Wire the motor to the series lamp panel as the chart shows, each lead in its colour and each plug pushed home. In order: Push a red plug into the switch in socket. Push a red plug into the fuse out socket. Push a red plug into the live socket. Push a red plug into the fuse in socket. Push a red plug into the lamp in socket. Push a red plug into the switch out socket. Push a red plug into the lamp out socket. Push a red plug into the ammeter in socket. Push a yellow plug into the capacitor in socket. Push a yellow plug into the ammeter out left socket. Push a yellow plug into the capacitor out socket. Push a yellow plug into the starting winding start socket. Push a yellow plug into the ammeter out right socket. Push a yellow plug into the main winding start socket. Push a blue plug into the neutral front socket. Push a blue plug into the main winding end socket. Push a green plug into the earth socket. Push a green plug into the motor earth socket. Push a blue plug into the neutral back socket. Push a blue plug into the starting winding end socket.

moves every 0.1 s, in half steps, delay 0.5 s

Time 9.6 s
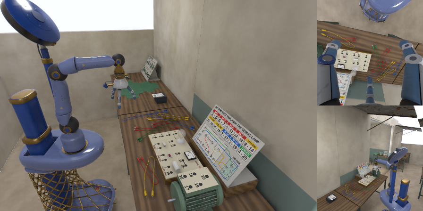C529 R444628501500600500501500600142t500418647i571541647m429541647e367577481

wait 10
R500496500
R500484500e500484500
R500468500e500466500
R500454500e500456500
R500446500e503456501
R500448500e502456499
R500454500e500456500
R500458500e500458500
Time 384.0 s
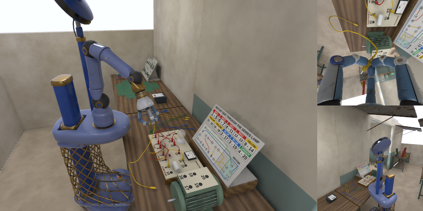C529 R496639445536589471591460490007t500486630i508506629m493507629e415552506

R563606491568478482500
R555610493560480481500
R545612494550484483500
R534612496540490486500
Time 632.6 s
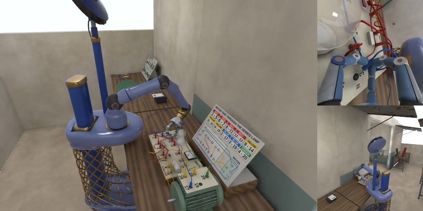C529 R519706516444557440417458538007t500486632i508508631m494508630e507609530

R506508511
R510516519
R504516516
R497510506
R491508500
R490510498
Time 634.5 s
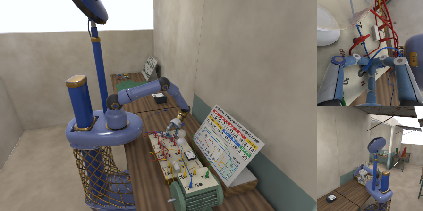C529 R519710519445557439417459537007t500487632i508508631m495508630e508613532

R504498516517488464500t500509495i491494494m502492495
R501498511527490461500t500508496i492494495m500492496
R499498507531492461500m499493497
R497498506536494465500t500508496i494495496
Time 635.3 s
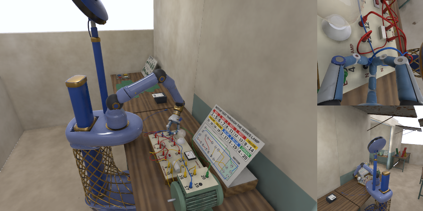C529 R523709523474576440404487526008t500486634i510507632m497509630e499593534

R497500504549500490500i495494496
R498500505538500495500t500505497m500500501
R498502505527500499500i496494496
R500504504515500499500m499500501
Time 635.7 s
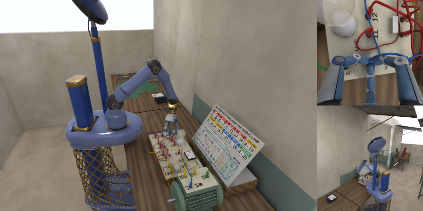C529 R523709525494594466402501521006t500487634i510508633m495504629e491579523

hold
R501504502i496494497
R501504502501500502500i497494497
hold
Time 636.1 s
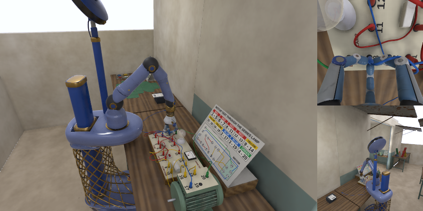C529 R522709526500600495402501522006t500487634i510509633m495504630e489575508

R500502500
hold
R501502502
R500502504
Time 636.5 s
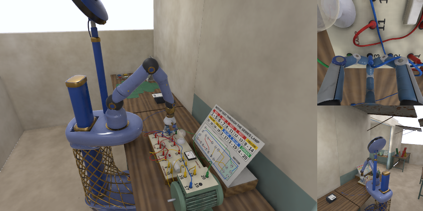C529 R522709527501600499402501521006t500487633i509510633m494504630e489575506

hold
R501504502
hold
R500506500
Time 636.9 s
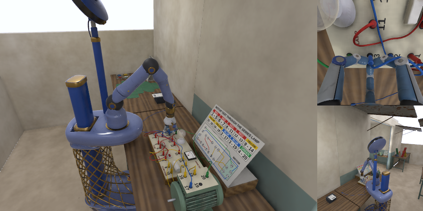C529 R522709527500600500402500521006t500487633i509510633m494504630e490575506

hold
hold
hold
R500500500t500504498i497495497m499500500
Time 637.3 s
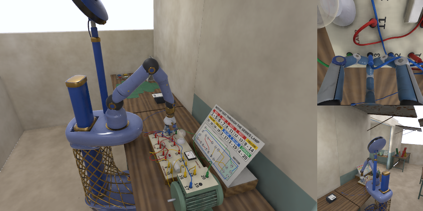C529 R522709528500600500402500521007t500487633i509510633m494504630e490575506

R500498500t500500498i500497498m496502501
R502494499t500496499i504499499m492505502
R501492497t500494499i506500499m492505502
R501488493i506500500
R501484493i505499500
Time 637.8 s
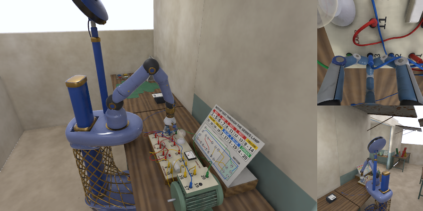C529 R522710528500600500402500521007t500487633i509510633m493504630e490576506

R501484493i504499500
R500490496
hold
R500498500
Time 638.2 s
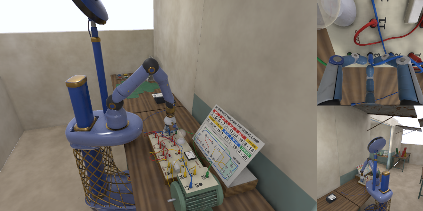C529 R522709527500600500402500521017t500483632i513510632m486508632e489575506

hold
Ri500500501
hold
Ri499500501
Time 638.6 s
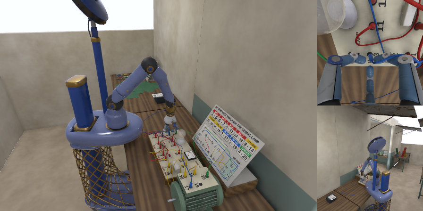C529 R522706526500600500402500521022t500481632i518509632m485509633e488573504

hold
Ri499501500
hold
hold
hold
Ri500499499
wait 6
R499500498t500505500i496498500m504498500
R498502496
Rt500504500i496498500m504498500
R499500498t500504500i496498500m504497500
Rt500504500i496498500m504497500
Rt500504500i496498500m504497500
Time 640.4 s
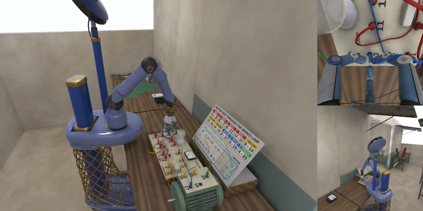C529 R522706526500600500402500521019t500482632i515508632m485509633e487573504

R502500504t500504500i496498500m505498500
R503502505t500499500i500499500m501500500
R503506505t500504497i495497496m505497496
R501512502i494496496m506497496
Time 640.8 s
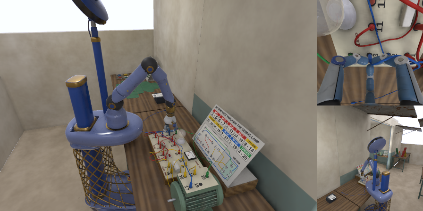C529 R522706526500600500402500521007t500488632i510506632m490505633e487573504

R500514500t500505498i494496496m506497496
R500516500i493496496m507496496
R500520500t500506497i492495495m507496495
R500518500m508495494
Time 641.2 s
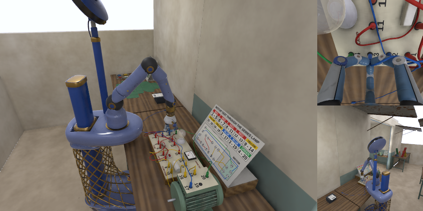C529 R523706526500600500402500521003t500490632i508505632m493504632e488574504

R500518500t500507496i491494494m509495494
R500518500
Rt500508496i489493493m510494493
hold
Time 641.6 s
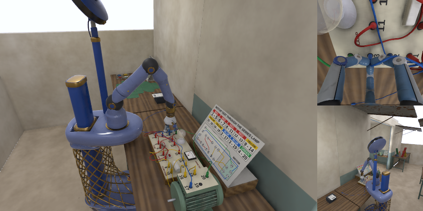C529 R523708526500600499402500521003t500490632i508505632m493504632e489575505

Ri488492492m511493492
Rt500509495i487492492m512493492
R500516500
R500508500t500504497i493495495m507496495
R500498500t500495500i503501499m496502499
R500496500t500488502i510505501m489506501
R500496500t500487503i511506502m487507502
R500496500t500492501i511506502
R500494500i508504501m496502501
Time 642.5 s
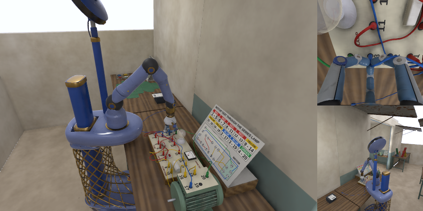C529 R523708526500600499402501521003t500490631i509506631m493504631e489575505

R500488500t500500499
R499482498
R499470498
R500458500
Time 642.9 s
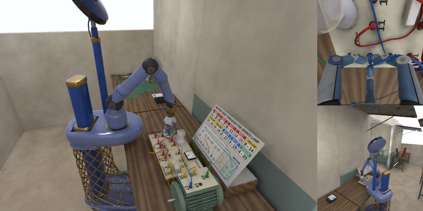C529 R522708526500600499402500521021t500480633i515509632m485509632e489575505

R500444509500502500500i499499500e462470500
R500438518500504500500i497498500e460468506
R499442541500506500500e467476515
R501456561501510502500i497499500e482486526
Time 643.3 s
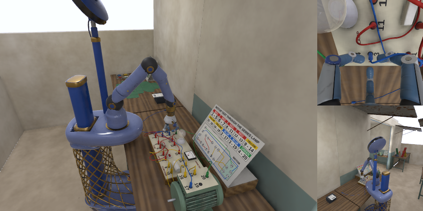C529 R523705527500600499402500521031t500478632i522513633m481511633e487573504

R500478584501514502500e499500541
R500498602500516500500e517512552
R499514612500518500500
R498524615500520500500
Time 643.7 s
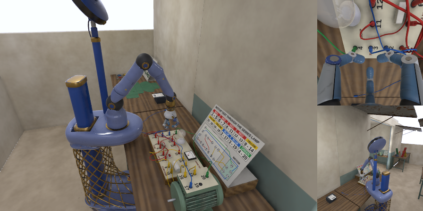C529 R522693529501600499403501523030t500478632i521512633m481511633e478566505

R497530613500520500500
R498530615502518499500
R499528616502518499500
R499528614502518499500
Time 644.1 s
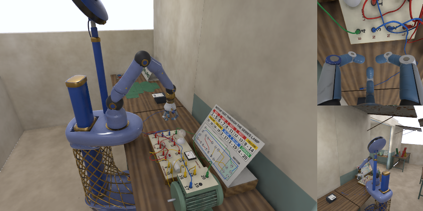C529 R522689548500600499406501533028t500478632i519511633m481511633e480568515

R498530615502518499500
R498530615501518497500
R498530615501520497500
R499530616502520499500
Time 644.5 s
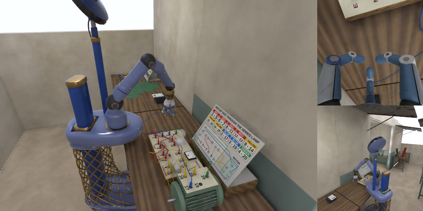C529 R522695573499600499412500547028t500478632i519511633m481511633e486576531

R500530615502518499500
R501528613502518499500
R499530612502518499500
R500530606503518496500
